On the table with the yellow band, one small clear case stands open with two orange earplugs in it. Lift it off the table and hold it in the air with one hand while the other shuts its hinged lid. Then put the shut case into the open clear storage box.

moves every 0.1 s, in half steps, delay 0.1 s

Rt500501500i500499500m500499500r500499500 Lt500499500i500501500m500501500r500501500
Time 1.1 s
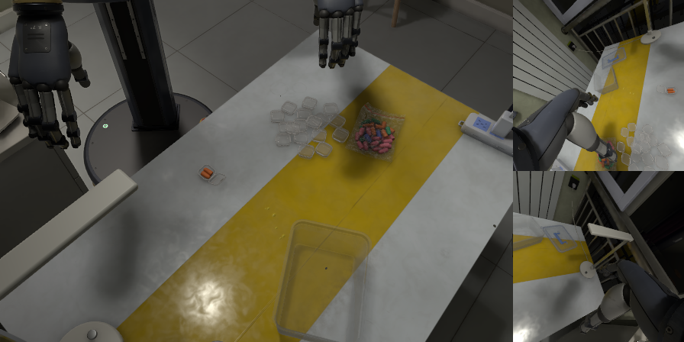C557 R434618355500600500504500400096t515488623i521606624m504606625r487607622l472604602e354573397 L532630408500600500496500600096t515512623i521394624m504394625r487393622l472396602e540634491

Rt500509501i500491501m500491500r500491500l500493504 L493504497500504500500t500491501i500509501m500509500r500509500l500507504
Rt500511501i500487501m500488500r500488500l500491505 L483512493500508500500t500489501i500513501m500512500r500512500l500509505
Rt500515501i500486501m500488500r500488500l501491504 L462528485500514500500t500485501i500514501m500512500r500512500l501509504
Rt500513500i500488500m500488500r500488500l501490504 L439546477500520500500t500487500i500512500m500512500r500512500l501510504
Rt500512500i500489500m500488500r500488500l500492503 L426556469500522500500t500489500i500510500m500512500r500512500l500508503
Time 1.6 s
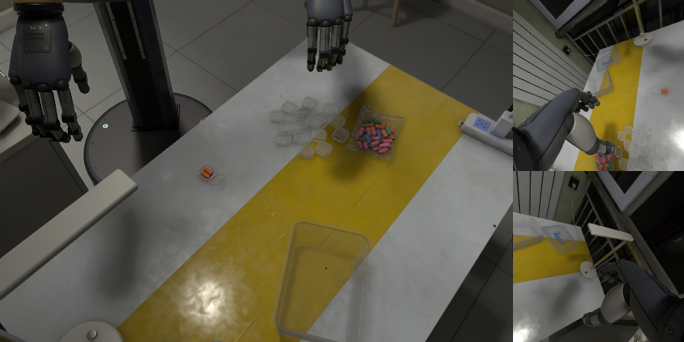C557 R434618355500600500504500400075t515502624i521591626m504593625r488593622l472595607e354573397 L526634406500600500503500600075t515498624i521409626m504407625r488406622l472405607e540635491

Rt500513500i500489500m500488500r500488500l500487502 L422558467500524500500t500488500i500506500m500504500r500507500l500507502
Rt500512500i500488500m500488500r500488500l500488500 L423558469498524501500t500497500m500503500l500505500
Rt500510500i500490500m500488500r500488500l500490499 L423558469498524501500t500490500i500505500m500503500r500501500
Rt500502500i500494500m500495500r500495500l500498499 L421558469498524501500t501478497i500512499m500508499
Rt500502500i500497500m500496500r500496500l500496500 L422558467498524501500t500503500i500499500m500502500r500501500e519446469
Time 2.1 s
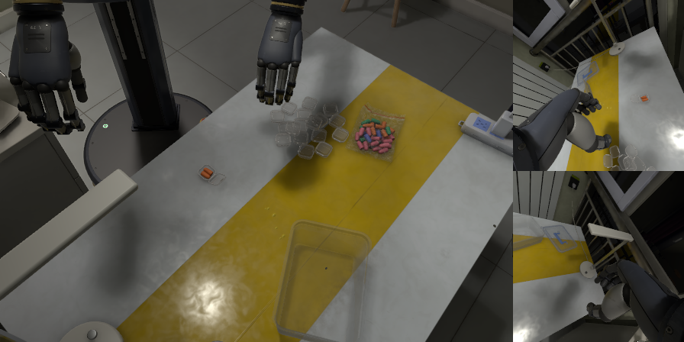C557 R434618355500600500505500400040t515519624i521573626m504574625r488574622l472577609e354573397 L506650398500600500525499597051t515484624i521420626m504416625r488416622l473415609e541633489

Rt500503500m500498500 L433550472498520501500m500499500e520438466
Rt500507499i500495499m500497499 L449538480498516501500e518436470
Rt500502500i500499500m500499500 L461530484498512501500e512444469
Ri500501500 L468528486498510501500e501484467
L463536483498512501500e487558468
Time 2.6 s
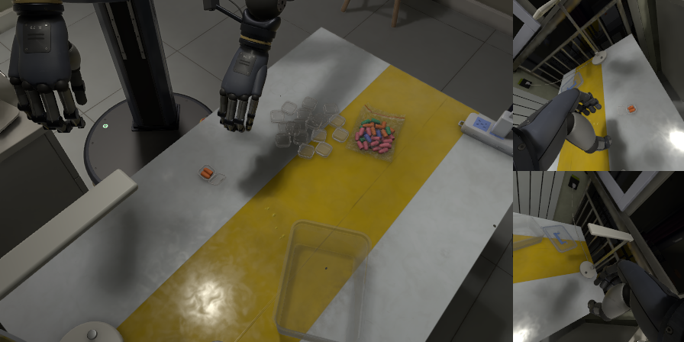C557 R434618355500600500504500400032t515523624i521570625m504571625r488572622l472574609e354573397 L491661392500600500541499591057t515489624i521417626m504417625r488416622l472415609e546617480

L446554477500518500500e471606457
L439570473500524500500
L441580476500526500500
L456582483500524500500
L470578489497524500500
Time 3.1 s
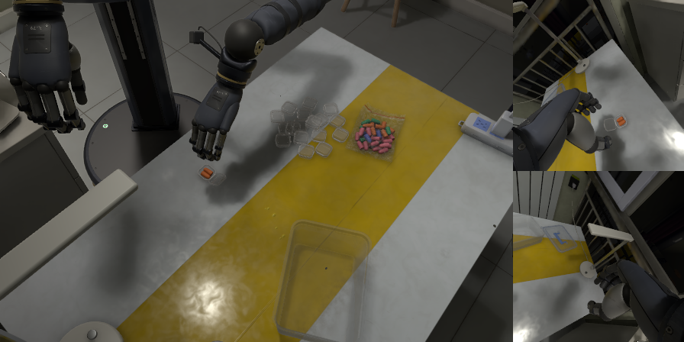C557 R434618354500600500504500400035t515522624i521572625m504572625r488572622l472574609e354573397 L477679386500600501558499582057t515489624i521417626m504417625r488416622l472415609e539638470

L486566495498520501500
L496546498498516501500
L499524498500510500500
L500510500
L498502501500502500500
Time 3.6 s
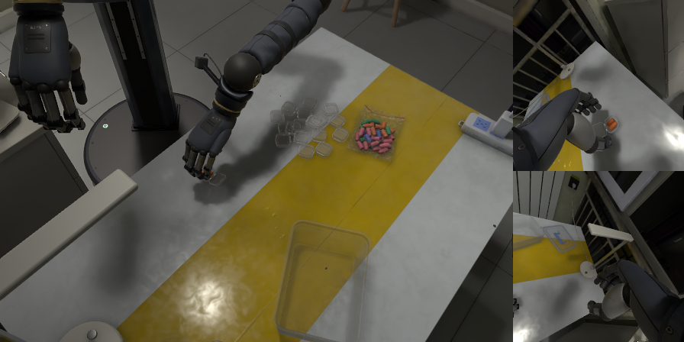C557 R434618354500600500504500400035t515522624i521572625m504572625r488572622l472574609e354573397 L474692385500600500569500572057t515489624i521417626m504417625r488416622l472415609e534646468

hold
L501498502
hold
L500504500500498500500t500498500r500505500l500504500
L496512501t500489499i500505500m500503500
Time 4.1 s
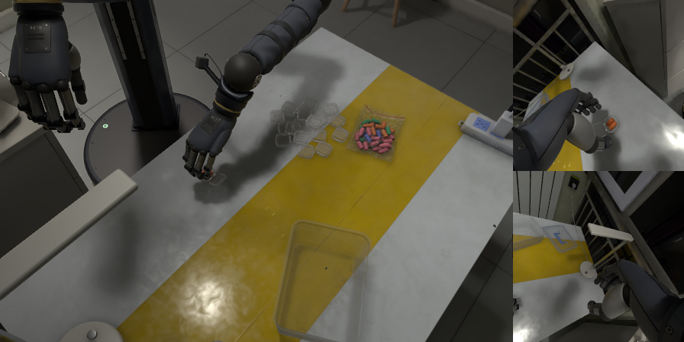C557 R434618355500600500505500400035t515522624i521572625m504572625r488572622l472574609e354573397 L474692385500600500569500572057t515489624i521417626m504417625r488416622l472415609e534646468

L494524502500498500500t500497500i500502500m500502500r500502500
L494538502500496500500t500492500i500505500m500503500r500501500
L494542502500494500500t500502500i500501500m500502500
L497532500t500502500
L498518501
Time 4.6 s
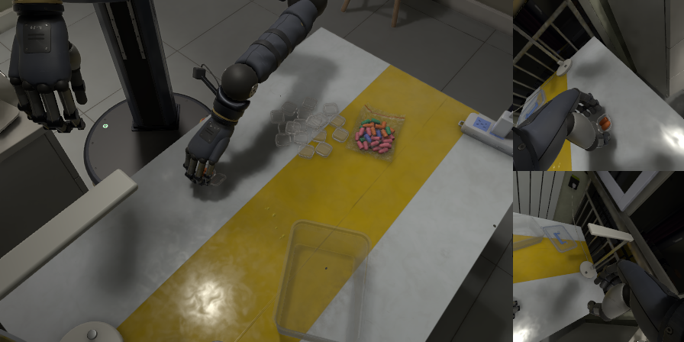C557 R434618355500600500505500400035t515522624i521572625m504572625r488572622l472574609e354573397 L473700385500600500567500574046t515482624i521422626m504420625r488420622l472419609e532649469

hold
hold
hold
L500502500500498500500
L499506498
L499510498
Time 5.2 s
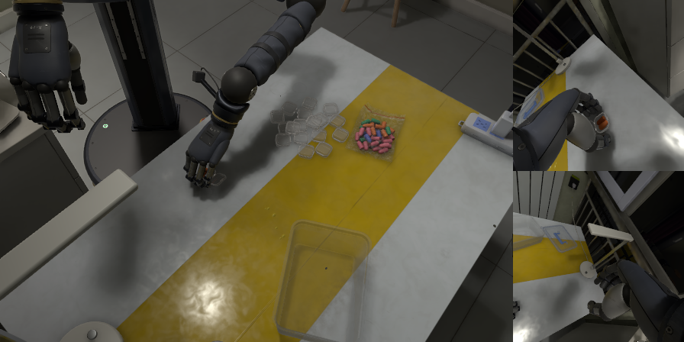C557 R434618355500600500505500400035t515522624i521572625m504572625r488572622l472574609e354573397 L473702385500600500566500575049t515485624i521421626m504421625r488421622l472419609e532650469

L502510499
L500512500
L500512500
L500512500
L501514502
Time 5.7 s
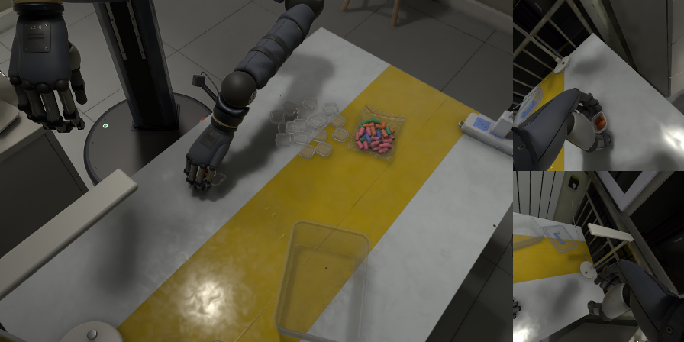C557 R434617355500600500505500400035t515522624i521572625m504572625r488572622l472574609e354573397 L472704385500600500566500575049t515485624i521422626m504421625r488421622l472419609e531651469

L500500500i500499500
hold
hold
hold
hold
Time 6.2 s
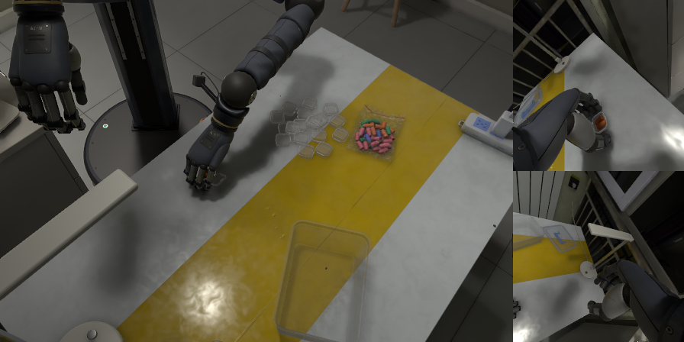C557 R434618354500600500505500400035t515522624i521572625m504572625r488572622l472574609e354573397 L472704385500600500566500575049t515485624i521421625m504421625r488421622l472419609e531651469

hold
L501500502t500495500i500505500m500505500r500505500l500506500
hold
Lt500495500i500505500m500505500r500505500
Li500502500m500501500
Lt500493499i500504499m500501500
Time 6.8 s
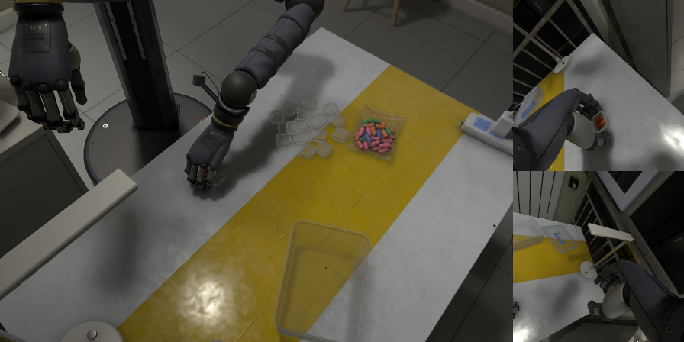C557 R434618355500600500505500400035t515522624i521572625m504572625r488572622l472574609e354573397 L473704385500600500566500575040t515481624i521425626m504426625r488425622l472424609e531651470

Lt501488498i500507499m500503499
Lt501491498i500506499r500505500l500505500
Lt501491498i500506499m500504499r500506500l500506500
Lr500503500
Lt499490498i500507499m500503500
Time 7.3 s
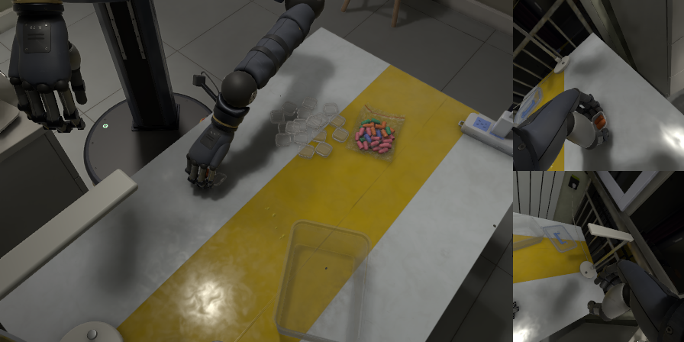C557 R434618355500600500505500400035t515522624i521572625m504572625r488572622l472574609e354573397 L473704385500600500566500575032t516475623i521428625m504428625r488429622l472428609e531651470

Lr500502499l500501500
Ll500502500
Lt499489498r500501500
R501504502504502499500 L500496500l501501500
R505512504509506496500 L500492500
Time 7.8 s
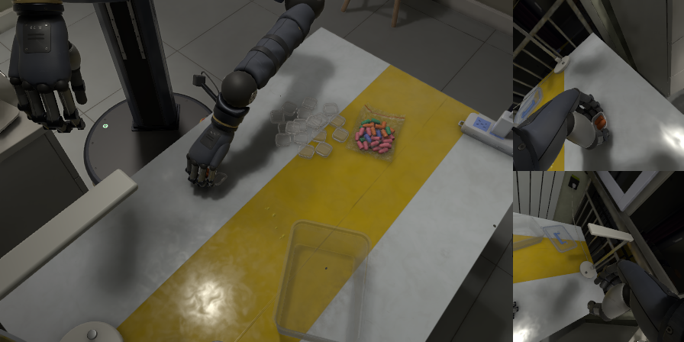C557 R434618355500600500505500400035t515522624i521572625m504572625r488572622l472574609e354573397 L473704385500600500566500575031t516476624i521429625m504429625r487429622l472431609e531651470

R511528509519512492500 L500484500497506500500
R518546514527518490500 L500474500496518498500
R523558518533522488500 L501468502493532497500
R526562518535522487500 L501468504490546497500
R524562520533522488500 L502468506489552495500
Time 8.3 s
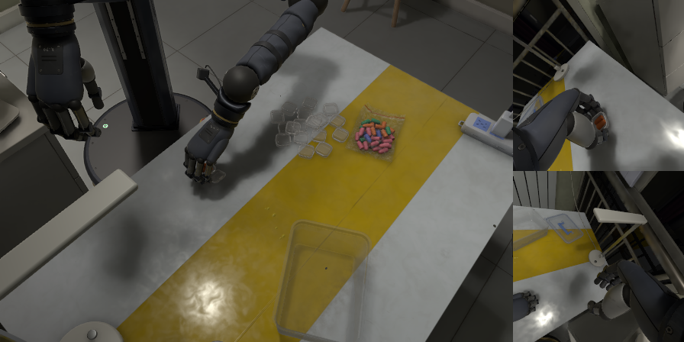C557 R438627358509598519493520402035t515522624i521572625m504572625r488572622l472574609e358579395 L473699385501600497575501566031t515475624i521429625m504429625r487429622l473431609e533648468

R522562521533522488500 L501468509489554495500
R522562521532522487500 L503468510489556495500
R524562520532522487500 L504468512489558495500r500503499
R524562520535522487500 L505470514489556495500
R522564521535522487500 L508470514489556498500
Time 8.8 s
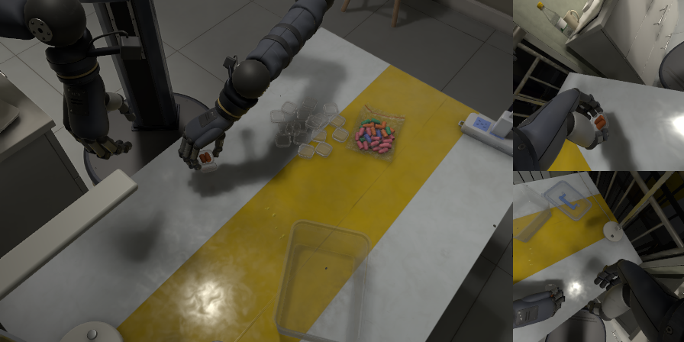C557 R445642364525587542479547414035t515522624i521572625m504572625r488572622l472574609e362593393 L473691387501599487597502526031t515475624i521429625m504429625r487429622l473431609e536642464

R524564522532522487500 L509472516490556500500
R524564522532522487500 L510472517490556503500
R524564522533522488500 L511474519488556504500
R524564522533522488500 L511476519489556505500
R524564522532522487500 L510478520491556504500
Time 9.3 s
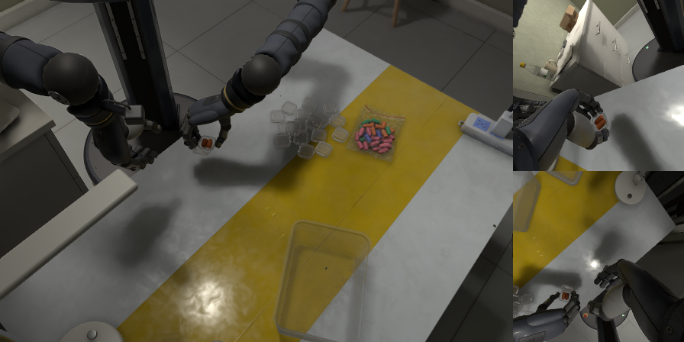C557 R453660371546564561471576443035t515522624i521572625m504572625r488572622l472574609e365609393 L475682391490597477595502469031t515475624i521429625m504429625r487429622l473431609e536640461

R522564524532520487500 L510480517491556504500
R521560522529518489500 L508484514491550504500
R520552520523516491500 L504490509492538503500
R517540517515510494500 L504496505496524501500
R511526512
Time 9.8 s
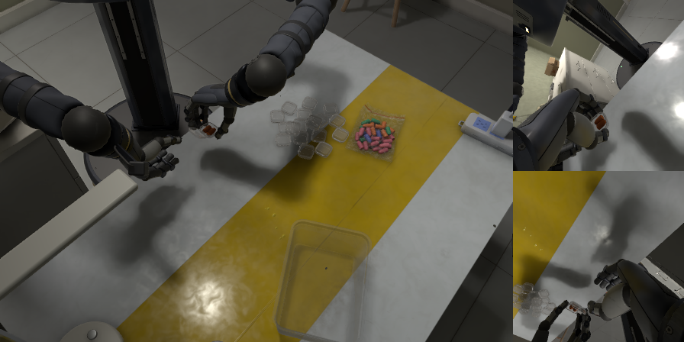C557 R460675377564540566472592471035t515522624i521572625m504572625r488572622l472574609e368624396 L477677395475594476571501429031t515475624i521429625m504429625r487429622l473431609e535640457

R506514505
hold
hold
hold
R504502509
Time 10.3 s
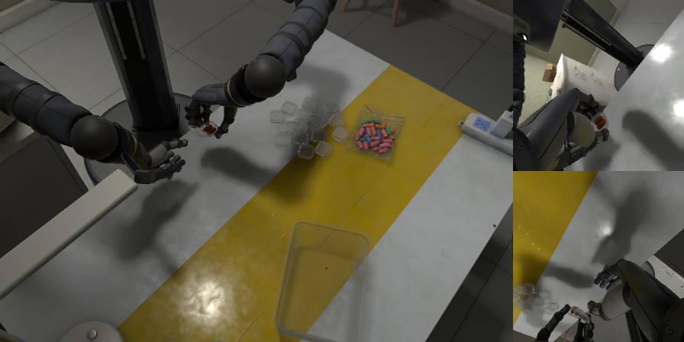C557 R461679379565537566473593475035t515522624i521572625m504572625r488572622l472574609e369627397 L478677396474594477567500426031t515475624i521429625m504429625r487429622l473431609e535640456

R511502519
R519498526500502500500
R525490531
R529484533 Lt498489498r501502499
R531482532
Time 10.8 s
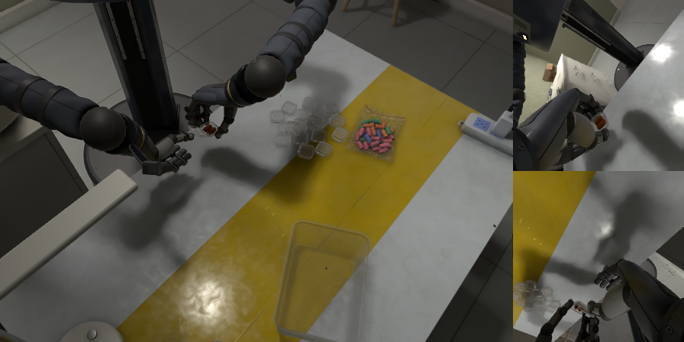C557 R465678384566537565472593475034t515522624i521572625m504572625r488572622l472574609e370627398 L477677396475594477567500426031t516475624i521429625m504429625r487429622l473431609e535640456

R532490531
R533500533 Lm500503499r500501500l499500500
R533506533
R531508532t500504500i500495500m500496500r500495500l500496500 Lt502490497
R522508524t500505500m500495500l500495500
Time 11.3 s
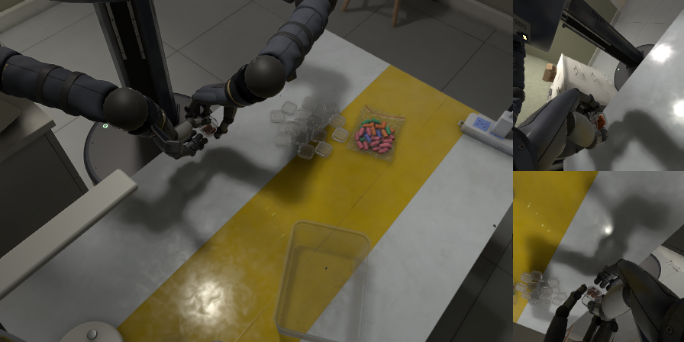C557 R474677392566537566472593475035t515522624i521572625m504572625r488572622l472574609e375627399 L478677396475594477568500426031t513475624i521429625m504428625r488431621l473431609e535640456

R515506514t500505500i500495500m500495500r500495500l500495500
R506502505t500503499m500499499r500497500l500496500
Rt501514496i500492498m500496499
Rt502524492i500487496m500494498
Rt502523492m500494498r500495500l500495500
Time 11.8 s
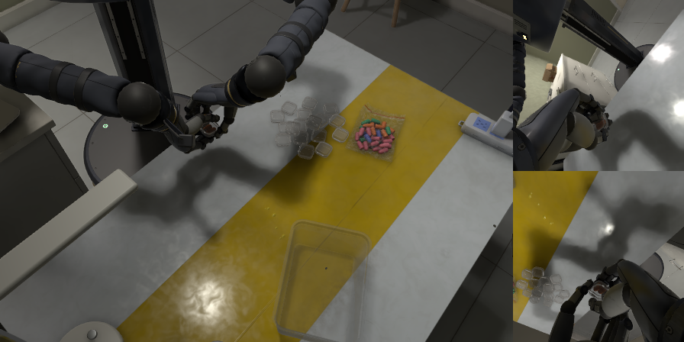C557 R478678396566537566472593475021t515529624i521564625m504566625r488566622l472568609e378628400 L478677396475594477567500426031t514475624i521429625m504428625r488431621l472431609e535640456

Rt504533485i499482493m500491497
Rt505537481i499479492m500489496r500495500l500496500
Rr500495499l500498500
Rt505535481i498479491m501489496r500495499l500498500
Rt505536481i497478491m501488496r500494499l500497500 Lt503490498i499506499r500501500l500501500
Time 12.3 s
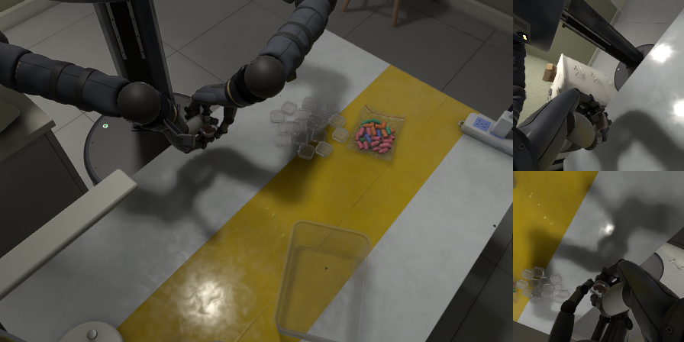C557 R478678396566537566473593475012t516536622i523562625m504563624r487563623l472562609e378628400 L477677395474594477567500426031t514475623i521429625m504428625r488431621l472431609e535640456

Rt505536480
Rt505537480i500477491m500488496r501494499
R500500500501500502500t505535481
Rt503523490i501486495m501494497r501498499l500503500
Rt501503499i501498499m501501500r501505499l500508500 L500500500498500501500
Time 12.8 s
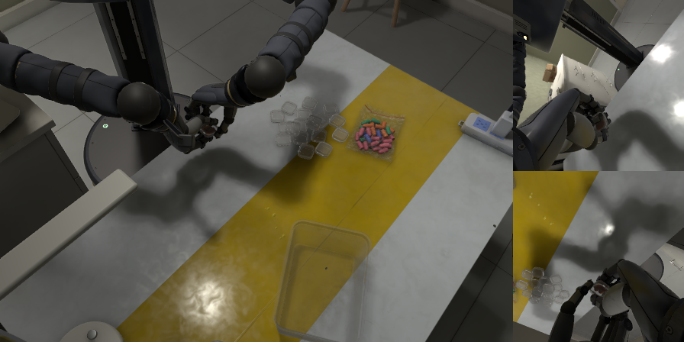C557 R478678396565538566472593475011t515535623i519562625m503562625r487562623l472559609e378628400 L477677396474594477567501426031t515475624i521429625m504428625r488432621l472432609e535640456

Rt500491501i502506500m501506500r501504498l500509500
Rt500490501i501506500r501505499l501508500
Rt500490501i501506500m500505500r500504500
Rt500496501i500502501m500502501l500502500 Lt501489498i500508498m500504499r500501500
hold
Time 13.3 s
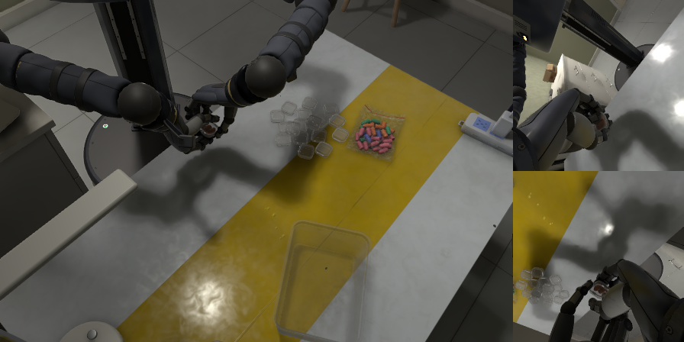C557 R478678396565538566472593475027t515526624i521568625m504568625r488567622l473570609e378628400 L477677396474594477567501426031t515475624i521429625m504428625r488432621l472432609e535640456

R496498498t500498500i500503500m500503500r500504500l500504500
R485494486
R473488473
R457484457i500501500
R447480450 L500498497502496499500
